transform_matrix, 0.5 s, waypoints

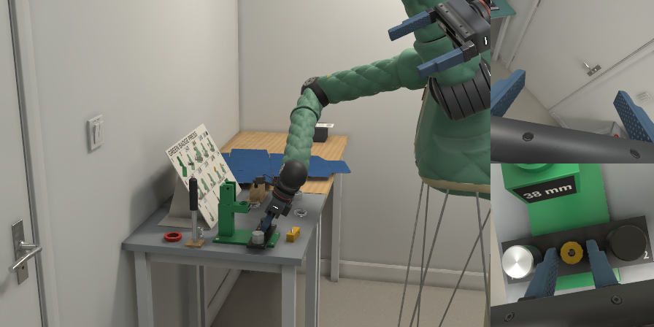R 628 -37 42, 46 0 -89, 2 -100 1, 35. L 218 762 704, 88 24 -40, 41 -82 41, 110. Base. Camera 235 1937 842, 21 -94 -28, -98 -22 -1
right matrix: 0.890 0.017 0.455 0.628 0.017 -1.000 0.003 -0.037 0.455 0.005 -0.890 0.042; gripper: 0.035
left matrix: 0.228 0.411 0.883 0.218 0.524 -0.816 0.245 0.762 0.821 0.406 -0.402 0.704; gripper: 0.110
base: 0.000 0.000 0.000

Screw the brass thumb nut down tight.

right matrix: 0.450 0.864 0.225 0.631 0.771 -0.503 0.391 -0.040 0.451 -0.003 -0.893 0.042
left matrix: 0.229 0.412 0.882 0.219 0.523 -0.816 0.245 0.762 0.821 0.405 -0.402 0.704
